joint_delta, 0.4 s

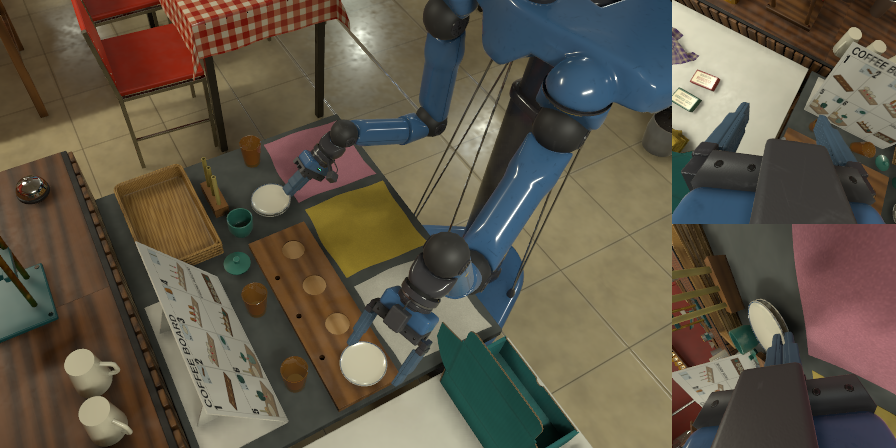R joints -2 -10 123 -2 -65 92, 529 -205 832, 75 -1 -66, -66 0 -75, 4. L joints 24 51 103 4 -112 -3, 660 453 1157, 64 21 -74, 31 -95 0, 94. Torso joints 588. Base. Camera 949 785 2130, -30 -51 -81, -88 47 3

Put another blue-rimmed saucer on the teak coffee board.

R501506524502475498496 B500500500
